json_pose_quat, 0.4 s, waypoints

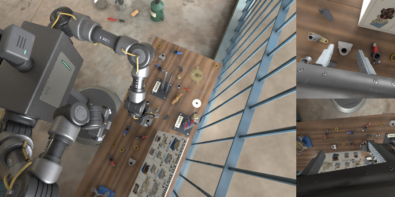R 368 -121 1131, 0 0 -100, 0 100 0, 110. L 534 2 820, 31 -5 -95, -17 -99 0, 58. Base. Camera 587 -173 2016, -7 24 -97, 96 29 0
{"right": {"position": [0.368, -0.121, 1.131], "rotation": [0.000, 0.000, -1.000, 0.000], "gripper": 0.110}, "left": {"position": [0.534, 0.002, 0.820], "rotation": [0.013, 0.984, -0.083, 0.157], "gripper": 0.058}, "base": [0.000, 0.000, 0.000]}

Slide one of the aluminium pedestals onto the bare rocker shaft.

{"left": {"position": [0.532, 0.003, 0.778], "rotation": [0.015, 0.985, -0.081, 0.153]}}
